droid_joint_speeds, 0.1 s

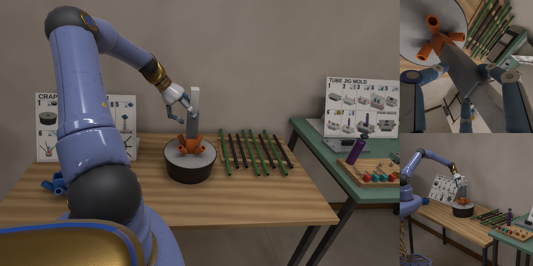R joints -21 50 -45 86 -9 50 90, 569 -227 278, -6 -64 -77, -7 -77 64, 54, tips 0 -43 147, 28 14 147, -27 14 147. Torso joints 568. Base. Camera -218 -76 704, 82 -21 -53, -19 -98 8

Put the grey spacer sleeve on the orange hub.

[0.02, 0.05, 0.01, -0.01, 0.01, -0.04, 0.01, 0.73, 0.000, 0.000, 0.000, 0.000, 0.000, 0.000, 0.000, 0.000, 0.000, 0.000, 0.000, 0.000, 0.00]
